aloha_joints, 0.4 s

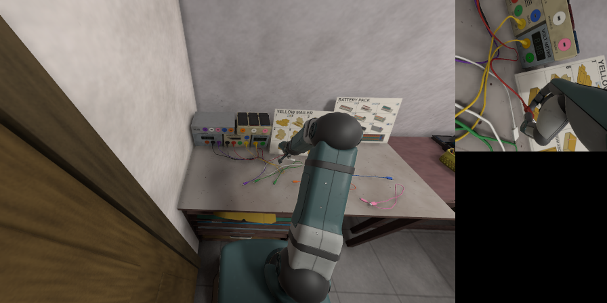R joints 14 40 106 -10 -42, 651 -159 61, 13 -44 -89, 95 31 -2, 1, tips 18 33 107, 19 54 109, 6 43 64. Torso joints 625. Base. Camera 19 176 757, 68 3 -74, 4 -100 0
[0.245, 0.691, 1.854, -0.172, -0.724, 0.01, 0.018, 0.033, 0.107, 0.019, 0.054, 0.109, 0.006, 0.043, 0.064, 0.625, 0.000, 0.000, 0.000]

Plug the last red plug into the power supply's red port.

[0.037, 0.639, 1.895, -0.160, -0.824, 0.00, 0.020, 0.051, 0.096, 0.023, 0.035, 0.095, 0.006, 0.045, 0.063, 0.626, 0.000, 0.000, 0.000]
